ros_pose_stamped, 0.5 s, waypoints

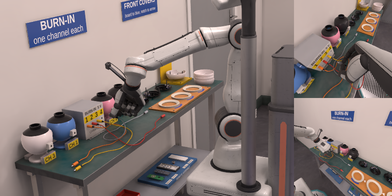R 530 132 887, 44 33 -84, 18 -94 -28, 0, tips 25 53 154, 26 78 156, 9 64 89, -14 61 79, -31 59 72. Base. Camera -492 1557 1537, 49 -82 -31, -87 -49 -7
pose: {position: {x: 0.5297, y: 0.1324, z: 0.8866}, orientation: {x: -0.957, y: -0.053, z: -0.237, w: 0.158}}
gripper: {position: 0.0000}
thumb: {thumb_x: 0.0252, thumb_y: 0.0530, thumb_z: 0.1539}
index: {index_x: 0.0261, index_y: 0.0781, index_z: 0.1563}
middle: {middle_x: 0.0094, middle_y: 0.0644, middle_z: 0.0887}
ring: {ring_x: -0.0141, ring_y: 0.0608, ring_z: 0.0795}
little: {little_x: -0.0311, little_y: 0.0593, little_z: 0.0721}
base: {forward: 0.0000, left: 0.0000, turn_left: 0.000}

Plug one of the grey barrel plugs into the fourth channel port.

pose: {position: {x: 0.5777, y: 0.0884, z: 0.8506}, orientation: {x: -0.957, y: 0.022, z: -0.246, w: 0.153}}
thumb: {thumb_x: 0.0261, thumb_y: 0.0649, thumb_z: 0.1479}
index: {index_x: 0.0281, index_y: 0.0667, index_z: 0.1500}
middle: {middle_x: 0.0094, middle_y: 0.0641, middle_z: 0.0892}
ring: {ring_x: -0.0143, ring_y: 0.0612, ring_z: 0.0791}
little: {little_x: -0.0299, little_y: 0.0580, little_z: 0.0734}
base: {forward: -0.0001, left: 0.0001, turn_left: 0.000}
